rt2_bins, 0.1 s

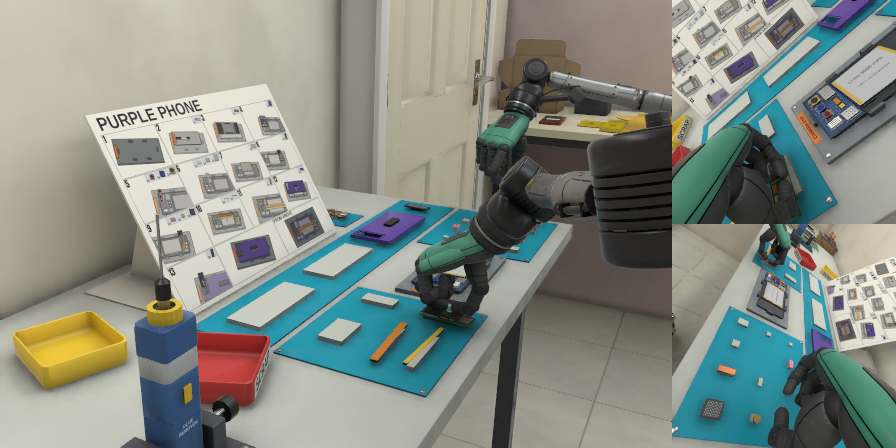R 552 -316 926, 0 -1 -100, 28 96 -1, 7, tips 17 31 106, 18 63 108, 6 43 74, -10 40 66, -22 39 60. L 491 144 859, 0 0 -100, -100 4 0, 0, tips 18 -35 106, 19 -55 108, 7 -44 65, -9 -41 57, -21 -40 52. Base. Camera 216 945 1263, 46 -83 -31, -87 -49 1

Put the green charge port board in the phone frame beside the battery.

0 128 128 128 128 128 128 238 128 128 128 128 128 128 128 128 128 128 128 128 128 128 128 128 126 131 128 128 128 255 128 128 128 128 128 128 128 128 128 128 128 128 128 128 128 128 128 128
